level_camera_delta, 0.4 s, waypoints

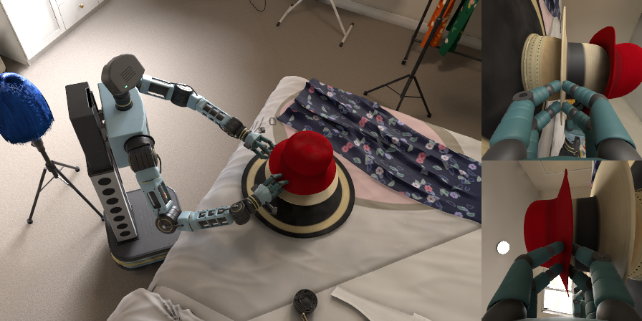R 221 1370 934, 77 -17 62, 11 98 14, 0, tips 19 -4 128, 19 9 131, -19 6 131, -19 -5 128. L 193 1431 1110, 77 7 -63, 5 -100 -4, 0, tips 18 6 131, 19 -7 131, -19 -7 131, -19 6 130. Camera 2389, 3 80 60, 100 -4 0

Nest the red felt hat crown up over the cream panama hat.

R500508498484500520500t500519488i500471482m500473484r500529476 L500499500500500500500t500480488i500531479m500531479r500473483
